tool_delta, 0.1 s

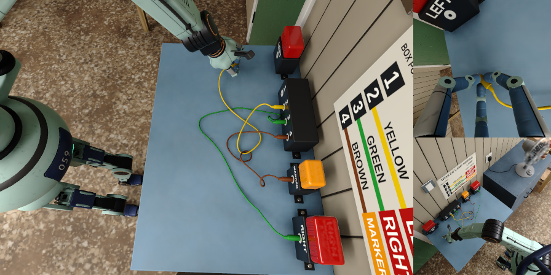R 97 596 523, 46 82 34, -63 57 -52, 9, tips 0 -12 143, 12 4 144, -12 4 144. Base. Camera 628, 0 92 39, 100 0 0

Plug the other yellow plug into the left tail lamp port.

R504486511500509510491i494499498m506499497 B500500500
